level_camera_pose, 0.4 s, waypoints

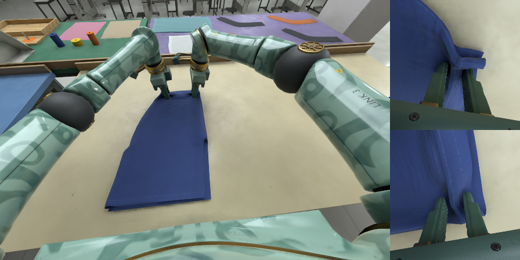R -4 403 459, -14 99 -3, -10 1 99, 22. L -125 402 449, 13 99 2, -10 -1 99, 22. Base. Head -6 57. Camera 421, 0 84 54, 100 0 0
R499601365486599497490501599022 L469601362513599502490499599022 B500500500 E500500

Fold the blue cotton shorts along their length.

R499602364486599497490502599011 L469602361513599501490501599012
